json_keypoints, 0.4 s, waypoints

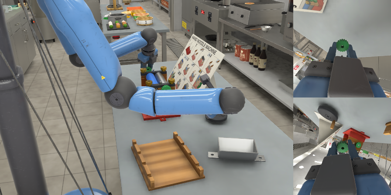R 522 -278 121, 19 85 -49, -86 -10 -50, 36. L 516 259 94, 12 48 -87, -91 -31 -29, 36. Base. Camera -16 -1074 600, 33 84 -42, 92 -38 -4
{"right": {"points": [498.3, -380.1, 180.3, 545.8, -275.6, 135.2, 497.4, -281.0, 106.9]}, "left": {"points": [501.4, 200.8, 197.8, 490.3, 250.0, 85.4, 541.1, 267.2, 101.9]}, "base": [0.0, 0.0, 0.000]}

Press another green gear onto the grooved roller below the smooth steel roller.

{"right": {"points": [502.3, -377.4, 179.2, 534.0, -274.9, 124.7, 516.5, -276.9, 114.5]}, "left": {"points": [505.5, 203.4, 195.1, 510.2, 257.9, 87.8, 528.3, 264.0, 93.6]}, "base": [-14.1, -10.8, -0.001]}
